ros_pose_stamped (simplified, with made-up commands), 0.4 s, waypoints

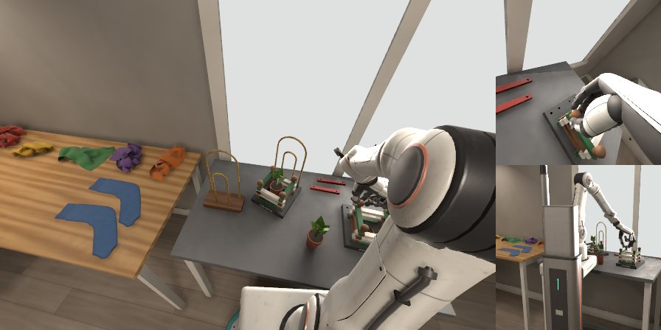R 492 -267 144, 0 0 -100, 25 -97 0, 20, tips 21 47 177, 34 87 178, 9 91 178, -14 57 94, -30 56 85. Base. Camera 22 159 792, 71 3 -70, 4 -100 0
pose: {position: {x: 0.4919, y: -0.2667, z: 0.1438}, orientation: {x: 0.992, y: 0.124, z: -0.001, w: 0.001}}
gripper: {position: 0.0205}
thumb: {thumb_x: 0.0210, thumb_y: 0.0473, thumb_z: 0.1766}
index: {index_x: 0.0339, index_y: 0.0875, index_z: 0.1782}
middle: {middle_x: 0.0093, middle_y: 0.0907, middle_z: 0.1775}
ring: {ring_x: -0.0143, ring_y: 0.0569, ring_z: 0.0940}
little: {little_x: -0.0301, little_y: 0.0556, little_z: 0.0846}
base: {forward: 0.0000, left: 0.0000, turn_left: 0.000}

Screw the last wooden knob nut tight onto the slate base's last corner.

pose: {position: {x: 0.4959, y: -0.2698, z: 0.1441}, orientation: {x: 0.972, y: -0.233, z: -0.003, w: 0.002}}
gripper: {position: 0.0010}
thumb: {thumb_x: 0.0231, thumb_y: 0.0672, thumb_z: 0.1696}
index: {index_x: 0.0322, index_y: 0.0754, index_z: 0.1745}
middle: {middle_x: 0.0084, middle_y: 0.0805, middle_z: 0.1737}
ring: {ring_x: -0.0142, ring_y: 0.0568, ring_z: 0.0877}
little: {little_x: -0.0293, little_y: 0.0567, little_z: 0.0783}
base: {forward: 0.0001, left: 0.0000, turn_left: 0.000}
